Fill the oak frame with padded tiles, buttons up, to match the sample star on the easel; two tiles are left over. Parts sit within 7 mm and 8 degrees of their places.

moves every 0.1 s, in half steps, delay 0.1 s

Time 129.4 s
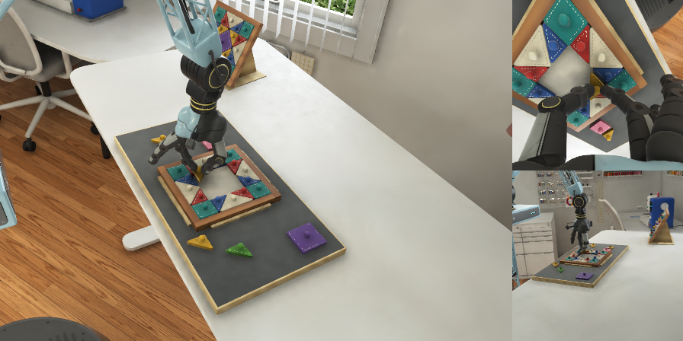C540 R482682472494600502403494523008t500483676i530611667m500514678r470613666e453509432

R499518497
R497514501
R496508500
R496506500
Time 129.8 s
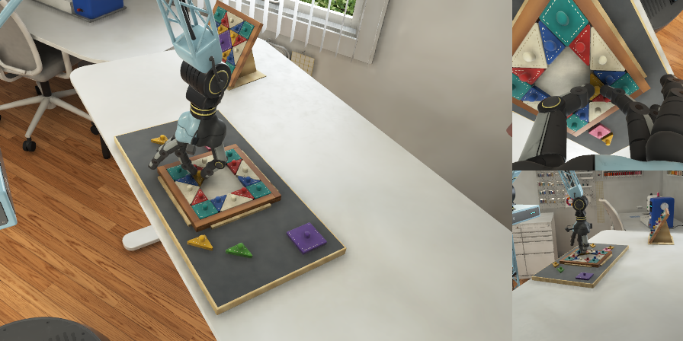C540 R482685472494600502403494522008t500483676i530611667m500514678r470613666e455511433

hold
hold
hold
Rt500502499m500496499r500502498
R500498500t500501500m500499500r500501499
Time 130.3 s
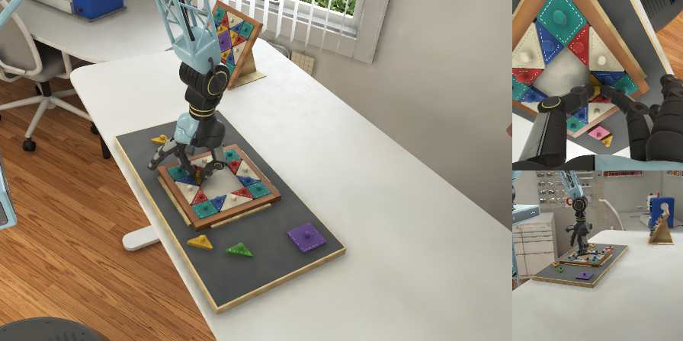C540 R481686472494600502403494522008t500483676i530611667m500514678r470613667e454511433

Rt500499500m500501500r500501500
hold
R500498500t500499500m500501500
R500494500t500499500r500501500
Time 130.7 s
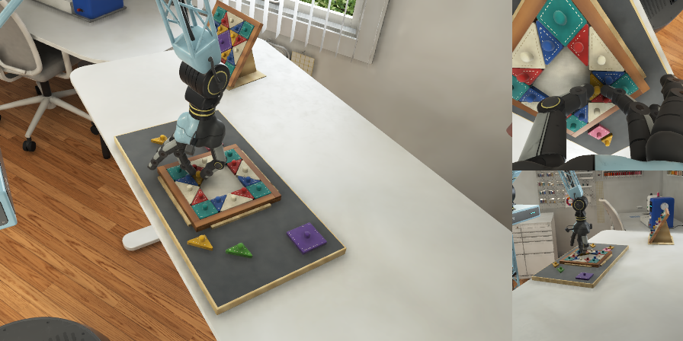C540 R481685472494600502403494522011t500481676i530611667m500516679r470613667e454511433

R497482503t500497500m500503500r500498502
R489472513t500496500i500505497m500505500r500504497
R470474540i500509494r500508494
R450482567500502500500i500510493
